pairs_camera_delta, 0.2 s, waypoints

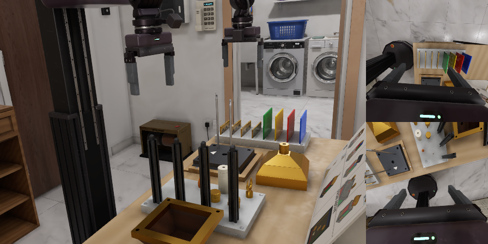R -71 -89 783, 6 95 30, -63 27 -73, 110. L 202 -199 1113, 6 95 29, 85 11 -51, 110. Base. Camera 376, -6 -95 -29

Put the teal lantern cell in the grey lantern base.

R: position x=+0 y=-1 z=+1 rotation rx=-0.1 ry=+0.2 rz=-0.2 | L: position x=+0 y=+0 z=+1 rotation rx=-0.1 ry=+0.0 rz=+0.0 | base forward=+47 left=-26 turn_left=+3.0
